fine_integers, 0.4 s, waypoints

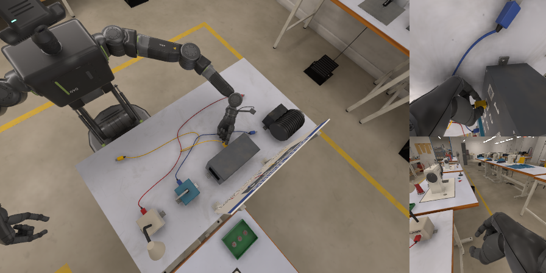R 537 -362 194, 33 52 -79, 85 -53 1, 12, tips 15 28 125, 15 66 126, 7 44 74, -10 40 66, -22 39 60. L 689 378 51, 62 -78 -3, 10 3 99, 1, tips 14 -36 123, 16 -59 125, 7 -45 63, -10 -43 56, -22 -42 51. Base. Camera 806 37 928, -23 30 -93, 64 76 9
53726,-36190,19383,-23719,-13123,-8206,1211,1483,2760,12461,1533,6581,12564,670,4360,7421,-997,4045,6625,-2160,3932,5951,68856,37771,5087,15049,6090,4462,101,1356,-3595,12297,1569,-5888,12528,695,-4506,6263,-989,-4283,5570,-2190,-4218,5071,0,0,0

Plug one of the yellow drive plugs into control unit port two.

53801,-36214,19324,-23704,-13061,-8212,1220,1476,2771,12460,1521,6555,12560,662,4375,7362,-999,4049,6642,-2108,3923,5862,69917,37311,5772,14846,6281,4458,51,2230,-6687,10797,2274,-2539,10728,689,-4504,6248,-997,-4293,5550,-2152,-4224,5066,13,15,-4
